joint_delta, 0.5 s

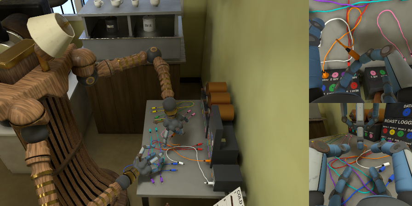R joints 56 61 -127 115 -96 -16 -81, 570 88 96, 41 91 -5, 63 -32 -71, 76, tips 0 -48 179, 48 0 179, 0 47 179, -47 0 179. L joints 49 94 -103 114 79 -85 43, 644 256 134, 9 19 -98, -91 41 -1, 0, tips 0 9 161, 115 0 178, 0 -8 161, -115 0 178. Torso joints 350. Base. Camera 921 -841 1328, -27 72 -64, 95 32 -5

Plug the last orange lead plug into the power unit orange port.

R455486528469494494516487t500507500i494500500m500492500r508500500 L500500500500500500499500t500491492i500500500m500516485r500500500 B500500500
